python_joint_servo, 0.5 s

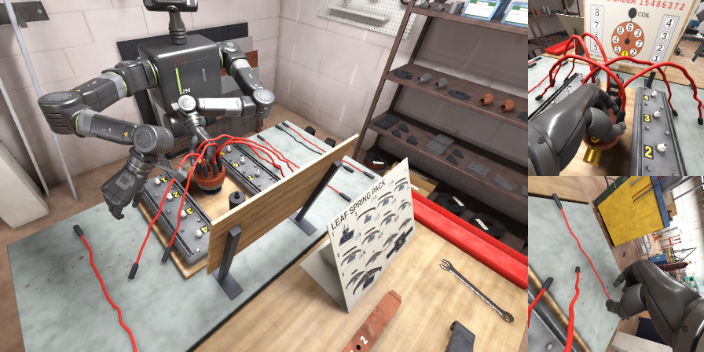R joints 100 52 -97 82 59 -112 85, 492 -457 212, -32 -12 -94, 35 -94 0, 17, tips 15 24 124, 15 69 125, 6 43 74, -10 40 66, -21 39 60. L joints 73 -7 -91 108 17 -105 147, 389 -187 165, 37 -57 -74, -86 -51 -4, 13, tips 16 -27 124, 15 -67 125, 7 -43 70, -10 -41 62, -21 -40 56. Torso joints 325. Base. Camera 1047 -483 764, -53 50 -68, 66 75 5
right.servo_j([1.742, 0.910, -1.688, 1.429, 1.025, -1.959, 1.479])
right.gripper.move(0.017)
right.move_thumb(0.015, 0.024, 0.124)
right.move_index(0.015, 0.069, 0.125)
right.move_middle(0.006, 0.043, 0.074)
right.move_ring(-0.010, 0.040, 0.066)
right.move_little(-0.021, 0.039, 0.060)
left.servo_j([1.282, -0.114, -1.584, 1.883, 0.304, -1.826, 2.564])
left.gripper.move(0.013)
left.move_thumb(0.016, -0.027, 0.124)
left.move_index(0.015, -0.067, 0.125)
left.move_middle(0.007, -0.043, 0.070)
left.move_ring(-0.010, -0.041, 0.062)
left.move_little(-0.021, -0.040, 0.056)
torso.move(0.325)
base.move(0.000, 0.000, 0.000)

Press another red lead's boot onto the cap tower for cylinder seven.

right.servo_j([1.743, 0.909, -1.688, 1.430, 1.025, -1.961, 1.480])
right.move_thumb(0.015, 0.024, 0.125)
right.move_middle(0.006, 0.044, 0.074)
right.move_ring(-0.010, 0.040, 0.065)
right.move_little(-0.021, 0.039, 0.059)
left.servo_j([1.393, 0.085, -1.472, 2.141, 0.562, -1.982, 2.574])
left.gripper.move(0.016)
left.move_thumb(0.015, -0.025, 0.124)
left.move_index(0.015, -0.069, 0.125)
left.move_middle(0.007, -0.043, 0.074)
left.move_ring(-0.010, -0.041, 0.065)
left.move_little(-0.021, -0.040, 0.058)
